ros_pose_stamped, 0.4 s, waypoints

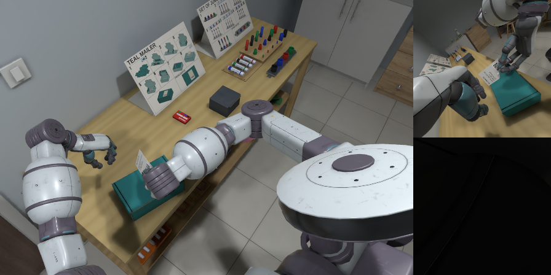R 683 30 951, 91 -19 -37, -36 9 -93, 0, tips 20 55 151, 34 62 154, 9 70 156. L 816 117 982, 0 0 -100, 17 99 0, 16, tips 21 -40 153, 30 -76 154, 6 -76 155. Base. Camera 141 341 1920, 40 -47 -79, -74 -67 2
right_pose: {position: {x: 0.6831, y: 0.0304, z: 0.9509}, orientation: {x: -0.518, y: 0.646, z: -0.432, w: 0.357}}
right_gripper: {position: 0.0000}
right_thumb: {thumb_x: 0.0196, thumb_y: 0.0553, thumb_z: 0.1508}
right_index: {index_x: 0.0336, index_y: 0.0621, index_z: 0.1536}
right_middle: {middle_x: 0.0087, middle_y: 0.0696, middle_z: 0.1555}
left_pose: {position: {x: 0.8157, y: 0.1175, z: 0.9824}, orientation: {x: 0.085, y: 0.996, z: -0.002, w: 0.001}}
left_gripper: {position: 0.0159}
left_thumb: {thumb_x: 0.0214, thumb_y: -0.0399, thumb_z: 0.1527}
left_index: {index_x: 0.0297, index_y: -0.0762, index_z: 0.1542}
left_middle: {middle_x: 0.0058, middle_y: -0.0762, middle_z: 0.1549}
base: {forward: 0.0000, left: 0.0000, turn_left: 0.000}

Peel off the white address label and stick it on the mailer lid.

right_pose: {position: {x: 0.6828, y: 0.0302, z: 0.9520}, orientation: {x: -0.500, y: 0.660, z: -0.421, w: 0.370}}
right_thumb: {thumb_x: 0.0224, thumb_y: 0.0613, thumb_z: 0.1488}
right_index: {index_x: 0.0323, index_y: 0.0584, index_z: 0.1520}
right_middle: {middle_x: 0.0083, middle_y: 0.0614, middle_z: 0.1515}
left_pose: {position: {x: 0.8156, y: 0.1175, z: 0.9825}, orientation: {x: 0.085, y: 0.996, z: -0.002, w: 0.001}}
left_gripper: {position: 0.0160}
left_thumb: {thumb_x: 0.0213, thumb_y: -0.0396, thumb_z: 0.1528}
left_index: {index_x: 0.0296, index_y: -0.0763, index_z: 0.1542}
left_middle: {middle_x: 0.0058, middle_y: -0.0761, middle_z: 0.1549}
base: {forward: 0.0000, left: -0.0001, turn_left: 0.000}
